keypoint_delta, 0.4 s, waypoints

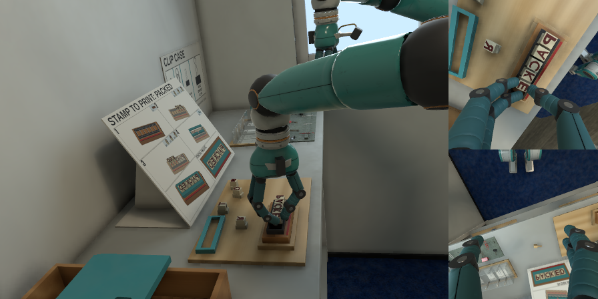R 241 224 988, 0 100 0, -50 0 -86, 126, tips 0 -75 146, 12 74 147, -12 74 147. L 45 386 648, -5 100 3, 98 4 19, 8, tips 0 14 145, 12 -14 147, -12 -7 144. Camera 446, -5 35 94, 99 15 0

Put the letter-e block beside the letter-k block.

R500500500 L500500500510501502491501498t500506500i500495499m500493500
